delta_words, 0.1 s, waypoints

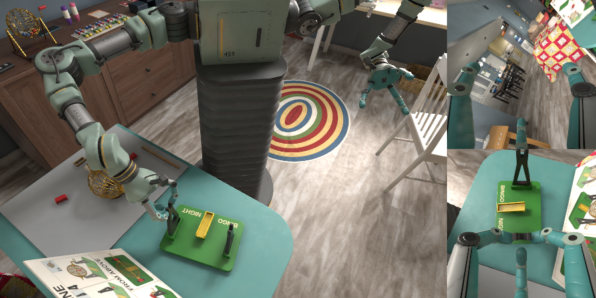R -149 651 357, 51 85 -16, -65 26 -71, 24, tips 0 -22 133, 19 11 133, -13 7 130. L 532 490 659, -12 7 -99, -90 41 14, 142, tips 0 82 147, 71 -41 147, -71 -41 147. Base. Camera 1591, 1 74 67, 100 -1 0

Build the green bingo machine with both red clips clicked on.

R left 1 down 9 tipaway 0 close 16t500505498i496493496m501499500 L left 1 up 1 tipaway 0 B500500501
